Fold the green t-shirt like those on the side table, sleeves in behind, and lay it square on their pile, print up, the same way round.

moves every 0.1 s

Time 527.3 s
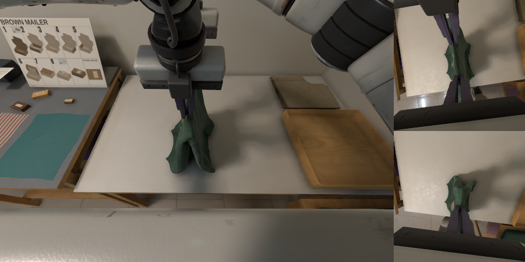C556 R495570338499599487600501497006e554520302 L494570309500598520600500497007e419508297 E500556

R501479495 L500480496500501500500
R501480496500502500500e500484497 L499481496500502500500
R501482495499504499500e501482495 L498482495500504500500
R502484495500505500500e504486497 L499484495500505500500
R503485494500507500500e506490498 L498485495500507500500
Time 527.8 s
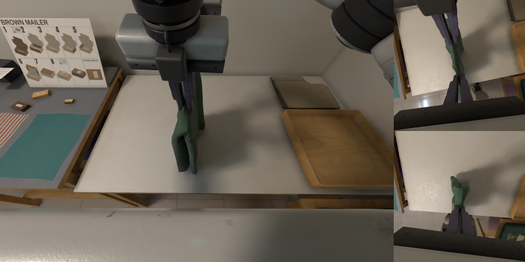C556 R496560335498599487600500491006e555513301 L494560306502598520600500491007e418504295 E500556

R505486494500509500500e508489498 L497486495500509500500
R505487494500509500500e510486496 L496487494499510500500
R506488493499509500500e510488496 L496487494500509500500
R506488493499510500500 L496488494500509500500
R507489492500510500500 L495490495500510501500
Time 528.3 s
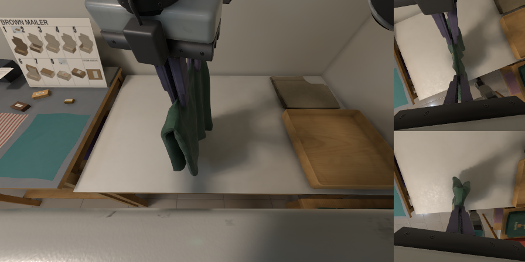C556 R499553332496599487596500473006e560507299 L491553303506598519596500473007e415502293 E500556

R507491492500510500500 L495491496500510500500
R506493492500511500500 L496493496500511500500
R506494491500512500500 L496494497500513500500
R507494491499514500500 L496495497500514500500
R508494490499515500500 L495495497499514500500
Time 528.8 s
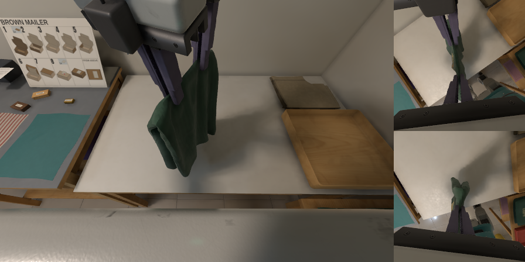C556 R502549327493599488587500451006e568505298 L489549301510598518587500451007e410504292 E500556

R508495489500515500500 L495495497499515501500
R508495489500514500500e516493495 L495495498500515501500
R508496489499514500500 L495496498500514500500
R507496489499514500500 L495497498500514500500
R507497489500514499500 L496497499500514500500
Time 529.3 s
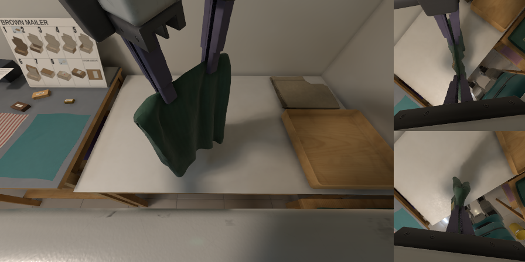C556 R507547321490599491571500429006e577502295 L486547300514598514570500429007e407507292 E500556

R507497489500514499500 L497497499500514500500
R506498489500514500500 L497498499500514500500
R505499490500513500500 L498499499500513500500
R505499490499513500500 L499499500500513500500
R504499490499513500500e511494493 L499499500500512500500
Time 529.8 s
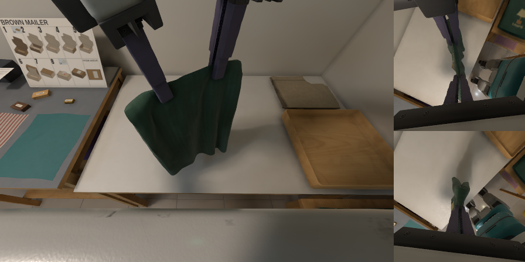C556 R510546315489599493550500413006e584501293 L485546300517598510550500413007e405510292 E500556

R504499490500512500500 L499500500500512500500
R504499490500511500500 L499500500500512500500e496498497
R504500491500511500500 L499499501500512500500e495492494
R503499491500511500500 L500499501500511500500
R503499491499511500500 L499499501500511500500
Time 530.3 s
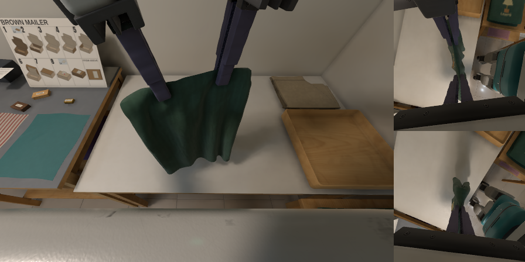C556 R512546310487599496530500405006e589498289 L485546300519598506530500405007e403509291 E500556

R503500491499511500500 L499500501500511500500
R503500492500511500500 L500500502500510500500
R503499492500510500500 L500499502500509500500
R502499492500509500500 L500499502500509500500
R502500492500509500500 L501500501500510500500
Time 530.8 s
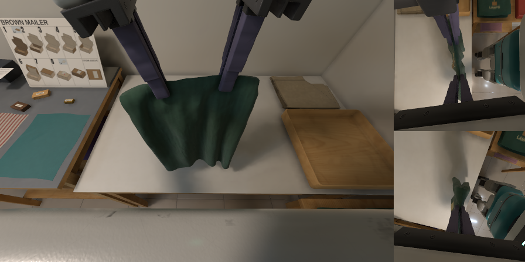C556 R513546305487599499511500401006e592496287 L485546301520598502512500401007e403512292 E500556

R502500493499509500500 L501500501500509500500
R501499493499508500500 L501500502500508500500e501498500
R501500494500507500500 L500500502501507500500
R501500496 L500500501501505500500
L500500500500502500500
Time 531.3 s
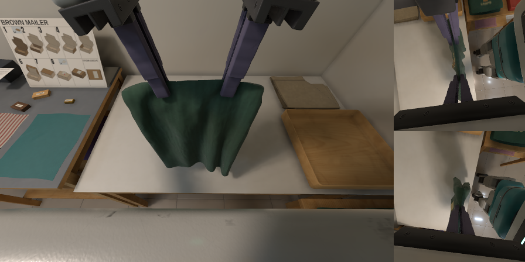C556 R514546302487599500500500400006e594495285 L485546302520598500499500400007e404512292 E500556

hold
R500500501500501500500
R500500500
hold
hold
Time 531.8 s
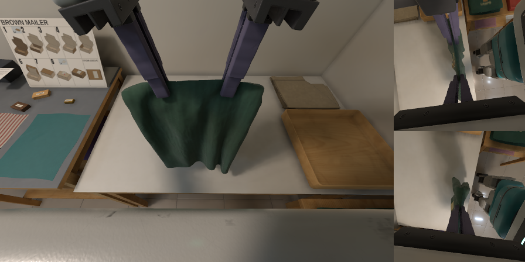C556 R514546302486599500499500400006e594495285 L485546302520598500499500400007e404512292 E500556

hold
hold
hold
hold
hold
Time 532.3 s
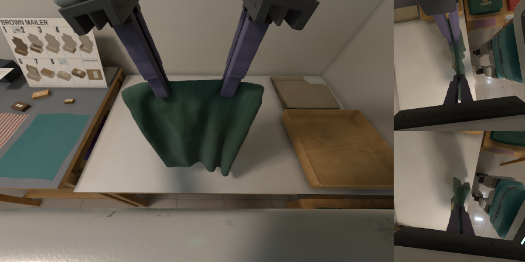C556 R514546302486599500499500400006e594495285 L485546302520598500499500400007e404512292 E500556

hold
hold
hold
hold
hold
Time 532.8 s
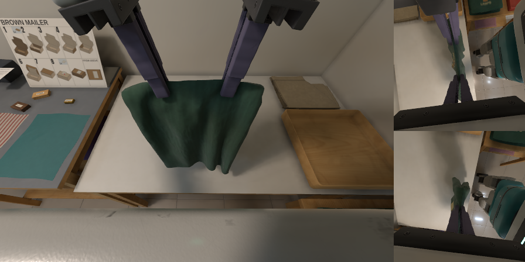C556 R514546302486599500499500400006e594495285 L485546302520598500499500400007e404512292 E500556

hold
hold
hold
hold
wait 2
B500500498
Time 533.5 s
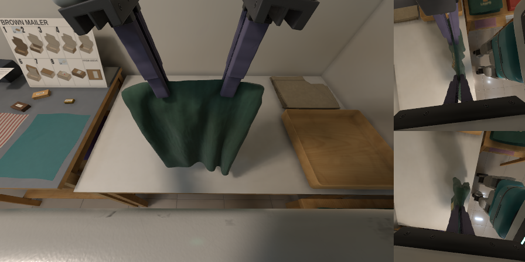C556 R514546302487599500499500400006e594495285 L485546302520598500499500400007e404512292 E500556

B500500494
B500500487
B500500480
B500500474
B500500467
